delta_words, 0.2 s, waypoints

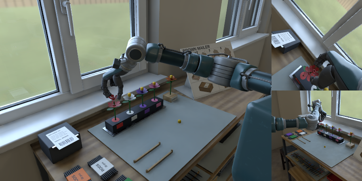R -101 353 716, 0 100 0, -88 0 48, 35, tips 15 21 124, 24 71 125, 6 71 125, -10 41 63, -22 39 58. Base. Camera 1329, -1 42 91, 100 3 0

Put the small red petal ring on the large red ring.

R down 3 tipnear 1 ccw 2 tipright 1 close 3t500502500i500500500m500499500r500500500l500500501 B500500500
